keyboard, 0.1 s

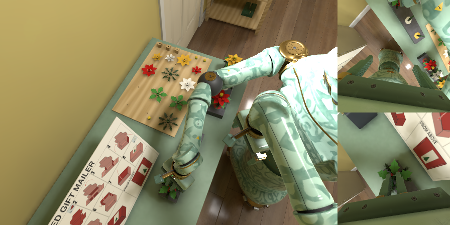R -25 835 119, -28 93 -25, -67 -1 74, 14. L 202 625 210, 0 100 0, -24 0 97, 110. Base. Camera 1696, -3 89 45, 100 4 0

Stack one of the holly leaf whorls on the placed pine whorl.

R> f1 x3
